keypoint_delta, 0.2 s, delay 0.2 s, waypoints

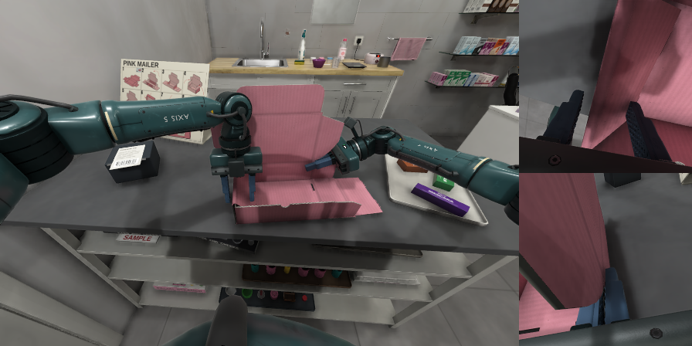R 146 334 447, -93 36 -7, -8 -2 100, 3. L -49 341 330, 2 98 -21, 100 0 9, 49. Camera 394, 0 63 78, 100 0 0

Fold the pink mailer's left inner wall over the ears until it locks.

R500499501501501503502502494 L507515528467488449496476450
